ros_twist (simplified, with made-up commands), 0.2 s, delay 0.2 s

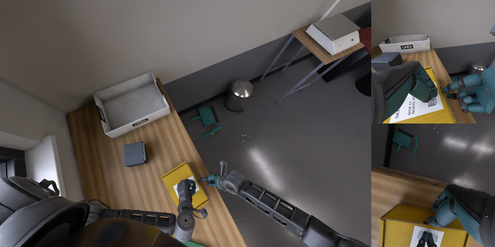R 249 -51 61, -43 75 -50, 27 -42 -87, 7, tips 15 30 125, 16 62 125, 6 44 74, -10 40 66. L 215 -19 91, 42 -29 -86, -56 -83 0, 0, tips 14 -41 123, 17 -49 125, 6 -44 66, -10 -42 59. Base. Head 26 69. Camera 210 24 895, 33 16 -93, 43 -90 0

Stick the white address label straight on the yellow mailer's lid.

right_twist: {linear: {x: 0.000, y: 0.000, z: 0.000}, angular: {x: 0.00, y: 0.00, z: 0.00}}
right_gripper: {position: 0.000}
right_thumb: {thumb_x: -0.003, thumb_y: 0.006, thumb_z: -0.003}
right_index: {index_x: 0.000, index_y: 0.000, index_z: 0.000}
right_middle: {middle_x: 0.000, middle_y: 0.000, middle_z: 0.000}
right_ring: {ring_x: 0.000, ring_y: 0.000, ring_z: 0.000}
left_twist: {linear: {x: 0.002, y: -0.001, z: -0.011}, angular: {x: 0.00, y: 0.00, z: 0.00}}
left_gripper: {position: 0.000}
left_thumb: {thumb_x: -0.002, thumb_y: 0.032, thumb_z: 0.012}
left_index: {index_x: -0.003, index_y: -0.029, index_z: 0.013}
left_middle: {middle_x: 0.000, middle_y: 0.000, middle_z: 0.000}
left_ring: {ring_x: 0.000, ring_y: 0.000, ring_z: 0.000}
cmd_vel: {linear: {x: 0.000, y: 0.000}, angular: {z: 0.00}}
head: {pan: 0.00, tilt: 0.00}
